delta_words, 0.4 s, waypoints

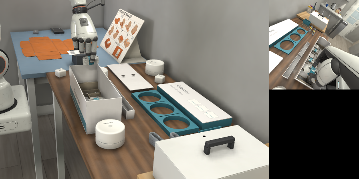R -180 456 1378, 1 97 23, 32 21 -92, 13, tips 21 43 176, 22 90 177, 9 64 89, -14 61 80, -31 59 72. Base. Camera 655, 2 41 91, 100 -5 0

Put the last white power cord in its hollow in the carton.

R right 1 down 84 away 1 tipnear 1 close 13t501511497i501489497m500499500r500500500l501499501
